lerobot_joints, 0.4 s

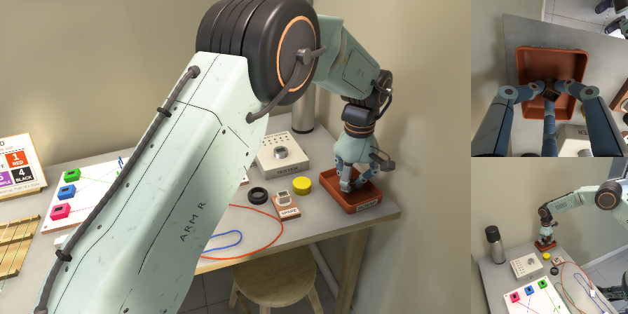R joints 14 39 74 3 56 -127, 561 -148 33, -1 0 -100, -35 93 0, 18, tips 0 -16 146, 15 8 146, -15 9 146. Torso joints 153. Base. Camera -18 -203 554, 67 43 -60, 46 -88 -12
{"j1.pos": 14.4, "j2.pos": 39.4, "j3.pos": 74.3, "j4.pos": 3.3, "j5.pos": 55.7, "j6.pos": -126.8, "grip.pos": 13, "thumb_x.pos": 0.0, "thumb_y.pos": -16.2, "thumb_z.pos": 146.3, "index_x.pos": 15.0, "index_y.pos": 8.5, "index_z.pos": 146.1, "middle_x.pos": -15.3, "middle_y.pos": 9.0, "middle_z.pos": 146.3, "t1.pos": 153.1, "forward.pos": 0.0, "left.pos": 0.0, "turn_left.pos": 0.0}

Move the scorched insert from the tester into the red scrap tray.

{"j1.pos": 14.3, "j2.pos": 39.5, "j3.pos": 74.4, "j4.pos": 3.3, "j5.pos": 55.6, "j6.pos": -126.7, "grip.pos": 23, "thumb_x.pos": 0.0, "thumb_y.pos": -24.8, "thumb_z.pos": 146.4, "index_x.pos": 21.7, "index_y.pos": 12.9, "index_z.pos": 146.4, "middle_x.pos": -22.0, "middle_y.pos": 13.3, "middle_z.pos": 146.5, "t1.pos": 153.0, "forward.pos": 0.0, "left.pos": 0.0, "turn_left.pos": 0.0}
